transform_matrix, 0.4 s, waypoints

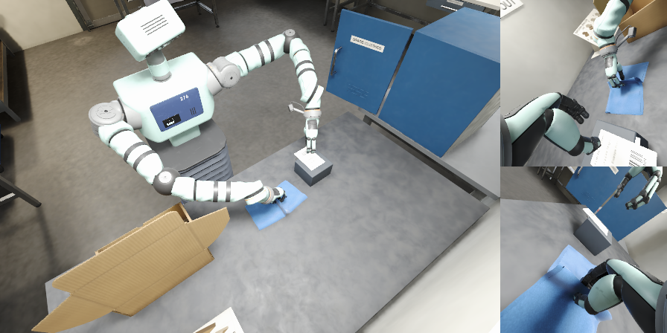R 486 168 28, 0 1 -100, 6 100 1, 3, tips 13 34 102, 17 48 104, 4 51 104. L 426 370 172, 7 -5 -100, -85 52 -9, 35, tips 13 -16 104, 18 -63 105, 3 -63 105. Base. Camera 884 -138 925, -54 28 -79, 54 84 -7
right matrix: -0.998 0.059 0.003 0.486 0.059 0.998 0.013 0.168 -0.002 0.013 -1.000 0.028; gripper: 0.003; thumb: 0.013 0.034 0.102; index: 0.017 0.048 0.104; middle: 0.004 0.051 0.104
left matrix: -0.524 -0.849 0.072 0.426 -0.852 0.522 -0.048 0.370 0.003 -0.086 -0.996 0.172; gripper: 0.035; thumb: 0.013 -0.016 0.104; index: 0.018 -0.063 0.105; middle: 0.003 -0.063 0.105
base: 0.000 0.000 0.000

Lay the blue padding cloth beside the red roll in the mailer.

right matrix: -0.998 0.058 0.002 0.485 0.058 0.998 0.014 0.168 -0.001 0.014 -1.000 0.051; gripper: 0.001; thumb: 0.013 0.036 0.101; index: 0.017 0.047 0.104; middle: 0.004 0.050 0.104
